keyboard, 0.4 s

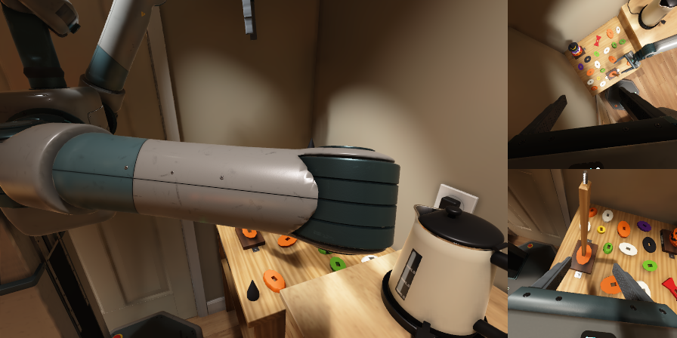R 20 456 667, -27 79 55, 90 -1 44, 100. L -3 -136 912, 7 100 -1, -9 0 -100, 128. Base. Camera 577, -1 38 93, 100 3 0

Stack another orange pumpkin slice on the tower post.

R> d77 f48 w12 k2 q14 l1 z2 L> d1 w1
